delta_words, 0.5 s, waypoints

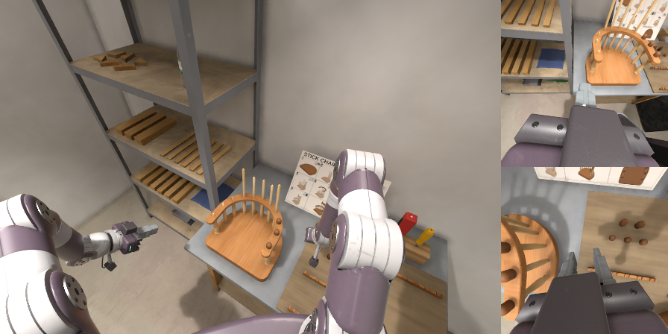R 253 810 444, 10 91 41, 97 1 -24, 34. L -341 703 423, 53 57 63, 75 3 -66, 0. Base. Camera 1777, 0 69 73, 100 0 0

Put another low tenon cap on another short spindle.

R right 101 down 126 away 12 cw 13 L right 1 tipaway 0 open 1 B500500500
